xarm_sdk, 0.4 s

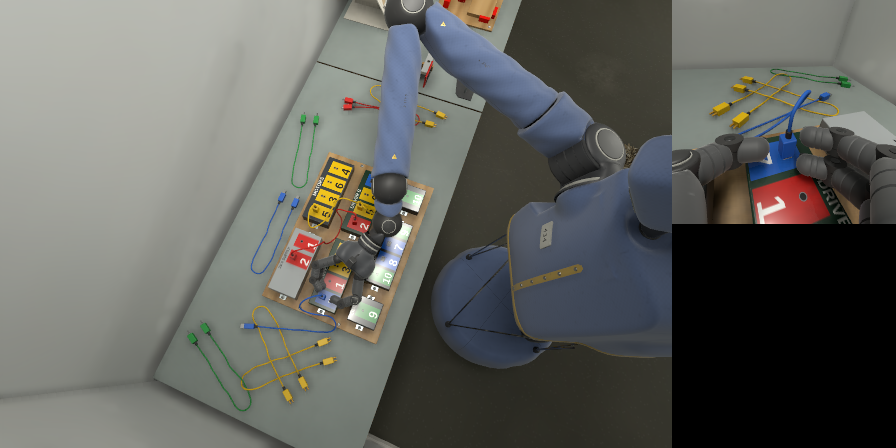R 718 108 916, 61 67 -43, 76 -65 5, 28, tips 0 -26 158, 15 25 160, -15 24 160. Base. Camera 624 265 2005, 6 -32 -95, -100 -5 -5
arm.set_servo_cartesian([717.6, 107.5, 915.9, 173.6, -64.3, 55.0])
arm.set_gripper_position(153)
arm.move_thumb(0.0, -25.9, 158.3)
arm.move_index(15.2, 24.6, 159.8)
arm.move_middle(-15.2, 23.7, 159.9)
base.move(0.0, 0.0, 0.0)

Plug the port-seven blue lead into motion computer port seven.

arm.set_servo_cartesian([713.1, 91.2, 938.9, 173.5, -64.3, 55.0])
arm.set_gripper_position(151)
arm.move_thumb(0.0, -25.3, 158.2)
arm.move_index(15.2, 24.6, 159.9)
arm.move_middle(-15.2, 23.8, 159.8)
base.move(0.0, -0.1, 0.0)
